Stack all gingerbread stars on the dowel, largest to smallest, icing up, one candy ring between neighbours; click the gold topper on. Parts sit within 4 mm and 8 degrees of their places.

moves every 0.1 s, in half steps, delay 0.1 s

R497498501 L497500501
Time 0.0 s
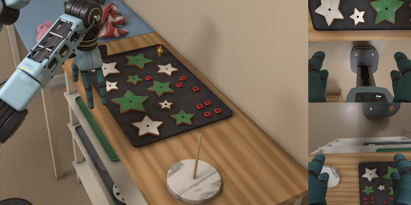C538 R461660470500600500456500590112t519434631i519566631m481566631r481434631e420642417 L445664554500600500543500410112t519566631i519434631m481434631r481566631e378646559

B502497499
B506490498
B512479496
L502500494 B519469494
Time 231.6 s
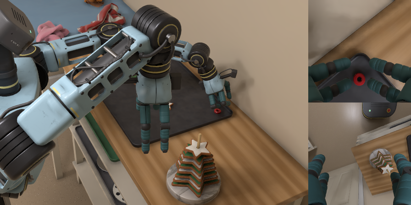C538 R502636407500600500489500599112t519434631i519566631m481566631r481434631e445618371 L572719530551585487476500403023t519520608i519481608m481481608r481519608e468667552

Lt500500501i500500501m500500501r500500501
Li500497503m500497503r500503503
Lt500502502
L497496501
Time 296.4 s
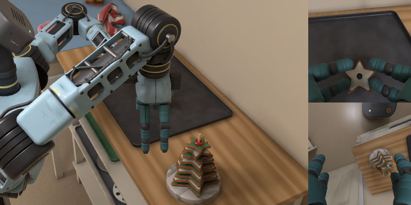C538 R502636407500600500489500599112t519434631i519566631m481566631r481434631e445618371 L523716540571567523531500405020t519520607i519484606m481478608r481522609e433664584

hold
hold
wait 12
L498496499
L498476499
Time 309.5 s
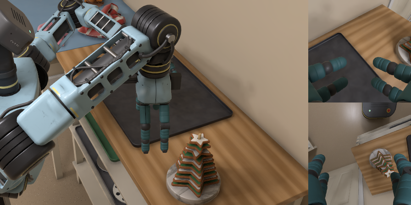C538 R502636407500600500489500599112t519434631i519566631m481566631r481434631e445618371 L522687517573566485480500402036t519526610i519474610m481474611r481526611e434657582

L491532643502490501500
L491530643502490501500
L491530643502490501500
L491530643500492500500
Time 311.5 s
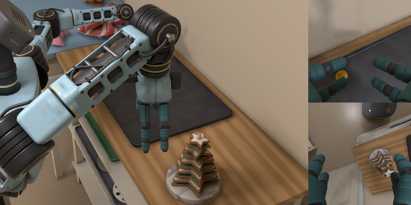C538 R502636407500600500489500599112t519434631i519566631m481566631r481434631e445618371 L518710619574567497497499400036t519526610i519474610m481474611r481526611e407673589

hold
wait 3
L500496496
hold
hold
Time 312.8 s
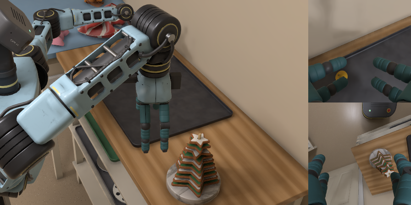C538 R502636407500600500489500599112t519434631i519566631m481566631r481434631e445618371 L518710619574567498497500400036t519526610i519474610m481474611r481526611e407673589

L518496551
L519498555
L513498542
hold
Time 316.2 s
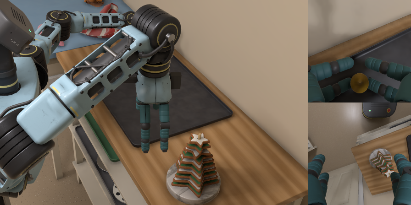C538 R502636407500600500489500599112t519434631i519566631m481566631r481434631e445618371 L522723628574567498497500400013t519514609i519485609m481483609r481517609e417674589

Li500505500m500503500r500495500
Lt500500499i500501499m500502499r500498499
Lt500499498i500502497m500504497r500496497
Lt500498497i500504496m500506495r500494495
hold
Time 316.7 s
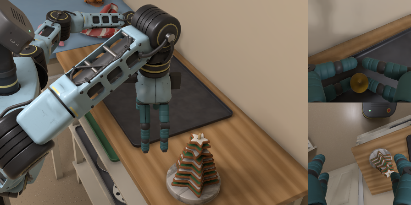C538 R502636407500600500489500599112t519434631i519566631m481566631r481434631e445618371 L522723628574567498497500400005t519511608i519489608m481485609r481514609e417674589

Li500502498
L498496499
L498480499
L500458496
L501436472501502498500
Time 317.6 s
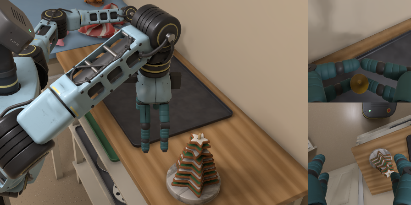C538 R502636407500600500489500599112t519434631i519566631m481566631r481434631e445618371 L523713622574567497496500400000t519509606i519492605m481486608r481514608e413673589

L513456356500506500500
L514460355500506500500
L514460355498508499500
L514460355498508499500
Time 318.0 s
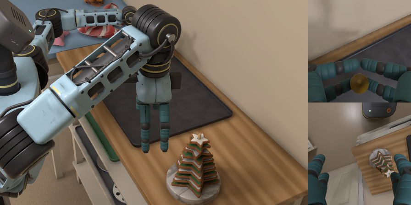C538 R502636407500600500489500599112t519434631i519566631m481566631r481434631e445618371 L525706601574567496494501400000t519509606i519492605m481486608r481514608e409673589

L514460355498508499500
L514462355500508500500
L514460355500508500500e536482495
L513462356500508500500e546478493
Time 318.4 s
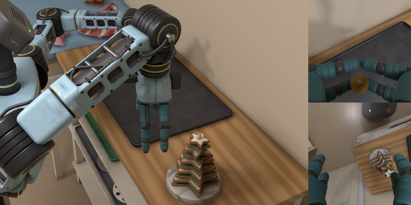C538 R502636407500600500489500599112t519434631i519566631m481566631r481434631e445618371 L528700578574567493490500401000t519509606i519492605m481486608r481514608e411672589

L513460356498508499500e553472492
L513462356498508499500
L513462358500508500500
L511462357500508500500
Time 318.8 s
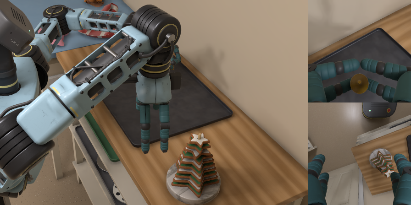C538 R502636407500600500489500599112t519434631i519566631m481566631r481434631e445618371 L530694555574567490486500401000t519509606i519492605m481486608r481514608e419668588

L512462356500508500500
L513462356500508500500
L513462356498508499500e585454457
L513462358498508499500e586454449
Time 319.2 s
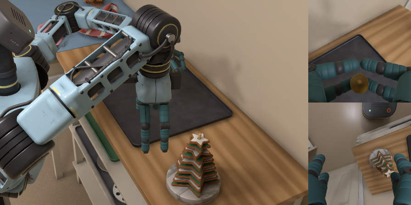C538 R502636407500600500489500599112t519434631i519566631m481566631r481434631e445618371 L532688533573567487482500402000t519509606i519492605m481486608r481514608e431663584

L513460358499508497500
L513462358500508500500
L513460358500508500500
L513462356500508500500
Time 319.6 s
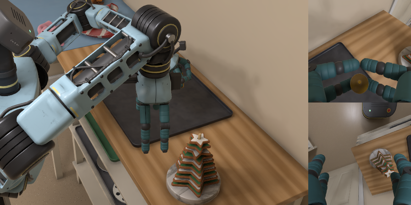C538 R502636407500600500489500599112t519434631i519566631m481566631r481434631e445618371 L535682511573567484479500402000t519509606i519492605m481486608r481514608e444656576

L513462358e574458409
L513462358499506497500e568460402
L511462357499506497500e560460395
L511464357499508497500
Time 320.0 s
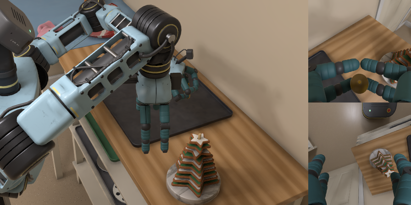C538 R502636407500600500489500599112t519434631i519566631m481566631r481434631e445618371 L538677488571568482475500403000t519509606i519492605m481486608r481514608e457649562

L513466358
L513476356499506497500
L513486358499506497500
L510496375
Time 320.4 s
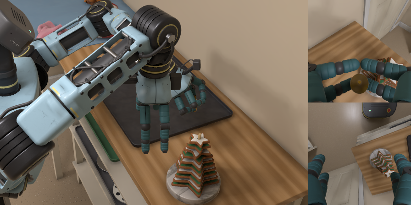C538 R502636407500600500489500599112t519434631i519566631m481566631r481434631e445618371 L540672465571567480472500404000t519509606i519492605m481486608r481514608e465644544

L509502398
L506504433
L502502464498502499500
hold
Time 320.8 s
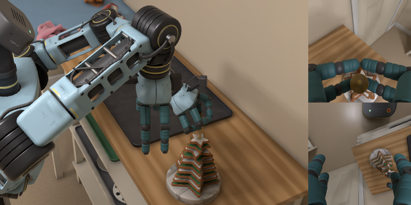C538 R502636406500600500489500599112t519434631i519566631m481566631r481434631e445618371 L542672447571567478470500405000t519509606i519492605m481486608r481514608e469644528

hold
hold
hold
hold
hold
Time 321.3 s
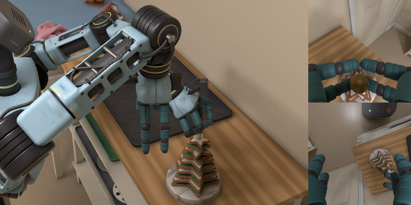C538 R502636406500600500489500599112t519434631i519566631m481566631r481434631e445618371 L542672445571567477470500405000t519509606i519492605m481486608r481514608e469644526

L498498506
L497500507
hold
L498500506
hold
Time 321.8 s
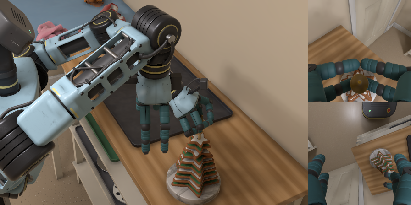C538 R502636406500600500489500599112t519434631i519566631m481566631r481434631e445618371 L542672446571567477470500405000t519509606i519492605m481486608r481514608e469644527

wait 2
L497500501
L497504501
L497508501
L497510501
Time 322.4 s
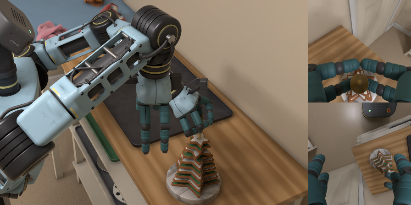C538 R502636406500600500489500599112t519434631i519566631m481566631r481434631e445618371 L542672446571567477470500405000t519509606i519492605m481486608r481514608e469644527

L497512501
L497512501
L497512501
L497512503
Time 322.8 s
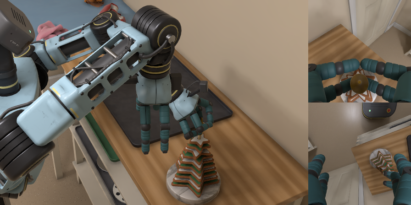C538 R502636406500600500489500599112t519434631i519566631m481566631r481434631e445618371 L542674446571567477470500405000t519509606i519492605m481486608r481514608e470645527

L497512503
L497512503
L497512501
hold
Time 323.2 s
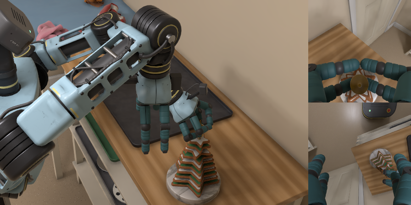C538 R502636407500600500489500599112t519434631i519566631m481566631r481434631e445618371 L542676446571567477470500405000t519509606i519492605m481486608r481514608e470646528

hold
hold
Lr500495497
hold
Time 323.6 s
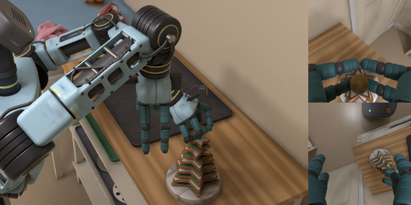C538 R502636406500600500489500599112t519434631i519566631m481566631r481434631e445618371 L542677446571567477470500405000t519509606i519492605m481486608r481514608e470646528

hold
L497500503t500502501i500499501m500504497r500497497
Lt500507502i500493503m500498499r500502499
Lt500514503i500486504m500492501r500509501
Lt500514502i500484503m500490501r500510501
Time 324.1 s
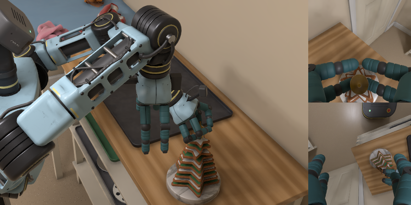C538 R502636406500600500489500599112t519434631i519566631m481566631r481434631e445618371 L542677446571567477469500405007t519513607i519489607m481484608r481515608e470646528

L499492502i500488502r500509501
L499482502
L499470502
L497462503
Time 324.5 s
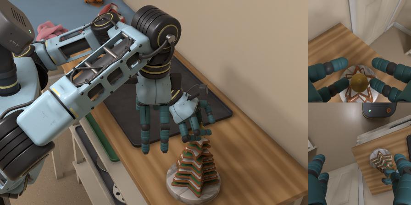C538 R502636406500600500489500599112t519434631i519566631m481566631r481434631e445618371 L542676446571567477470500405033t519524609i519476609m481476609r481524609e470646528

L497460503
L496462500
L497472501
hold
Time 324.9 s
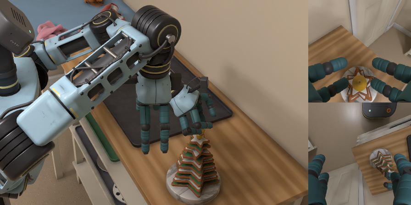C538 R502636406500600500489500599112t519434631i519566631m481566631r481434631e445618371 L542670446571567477470500405033t519525609i519475609m481475609r481525609e469644527

hold
hold
hold
Lt500494500i500506500m500506500r500494500
Lt500488500i500512500m500512500r500488500
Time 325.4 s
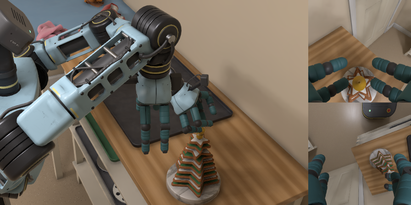C538 R502636406500600500489500599112t519434631i519566631m481566631r481434631e445618371 L542669446571567477470500405033t519525609i519475609m481475609r481525609e469643526

L497500503t500488500i500512500m500512500r500488500
L497502503t500496500i500504500m500504500r500496500
Lt500496497i500507496m500507496r500493496
L497504501t500497500i500504500m500504500r500496500
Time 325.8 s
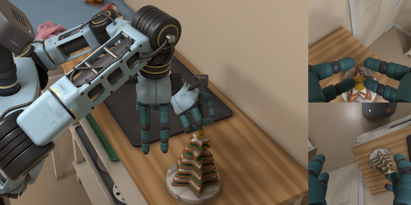C538 R502636406500600500489500599112t519434631i519566631m481566631r481434631e445618371 L542669446571567477470500405012t519514609i519485609m481485609r481515609e469643527

L497504501t500495498i500508496m500507496r500492496
L497506501t500491494i500513491m500512491r500488491
L497510501t500499499i500502499m500502499r500498499
L497512501t500502503i500497504m500499503r500502503
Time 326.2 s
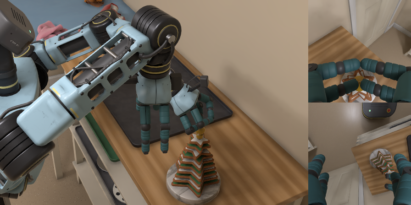C538 R502636406500600500489500599112t519434631i519566631m481566631r481434631e445618371 L542670446571567477470500405000t519507605i519495604m481491606r481508606e469644527

L499518502i500495505m500498504
L499522502m500498504r500502504
L502524501m500499504r500501503
L503524499
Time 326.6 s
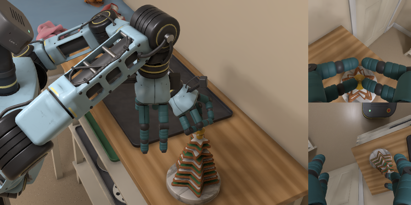C538 R502636407500600500489500599112t519434631i519566631m481566631r481434631e445618371 L542671446571567477470500405004t519510609i519490609m481489608r481511609e469644527

hold
Lm500501503r500498501
L505520498501500498500
Lm500503502r500496500
Lr500495500
Lt500504500i500496501m500500502r500499500
L504512500t500515500i500485501m500488502r500511500
